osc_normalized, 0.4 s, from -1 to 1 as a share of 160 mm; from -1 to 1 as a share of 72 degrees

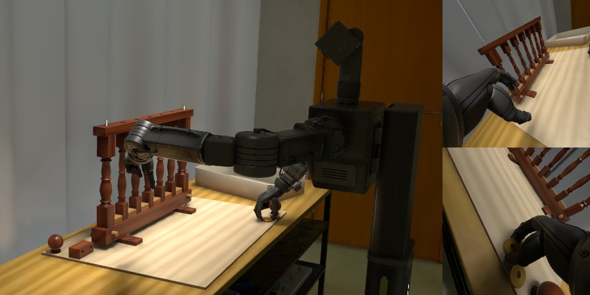R 356 -249 20, 0 0 -100, 87 50 0, 28, tips 12 16 105, 20 57 105, 6 57 104, -8 34 50, -18 33 44. L 491 361 273, -1 -39 -92, -77 59 -24, 58, tips 13 -4 105, 20 -74 106, 5 -74 105, -8 -34 56, -18 -33 50. Base. Camera -290 1684 658, 39 -90 -19, -91 -40 4

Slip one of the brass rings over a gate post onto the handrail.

[0.015, -0.002, 0.280, 0.000, 0.000, 0.000, 0.68, -0.006, -0.036, 0.013, -0.001, 0.009, 0.003, -0.003, 0.012, 0.008, 0.000, 0.006, -0.010, -0.001, 0.007, -0.003, 0.002, 0.000, -0.001, 0.000, 0.000, 0.000, -0.43, 0.000, 0.000, 0.000, 0.000, 0.000, 0.000, 0.000, 0.000, 0.000, 0.000, 0.000, 0.000, 0.000, 0.000, 0.000, 0.000, 0.000, 0.000]
